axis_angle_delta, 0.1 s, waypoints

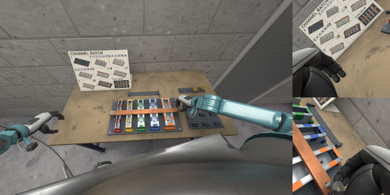R 346 -301 94, 0 0 -100, 99 14 0, 18, tips 16 28 124, 21 60 125, 4 63 125. L 400 381 138, 13 -3 -99, -96 26 -14, 50, tips 15 -14 124, 21 -79 125, 4 -79 125. Base. Head -15 55. Camera 110 -19 638, 55 -15 -82, -26 -97 0

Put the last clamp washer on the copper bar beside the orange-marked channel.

right position: 1.0 1.1 -1.0; rotation: 0.57 -0.74 -0.37 0.3; gripper: 0.3; thumb: 0.1 0.9 -0.2; index: 0.0 -0.6 -0.2; middle: 0.0 -0.3 -0.1
left position: 0.0 0.0 0.0; gripper: 4.9; thumb: 0.0 0.0 0.0; index: 0.0 0.0 0.0; middle: 0.0 0.0 0.0
base: 0.0 0.0 0.0
head: 0.2 0.0
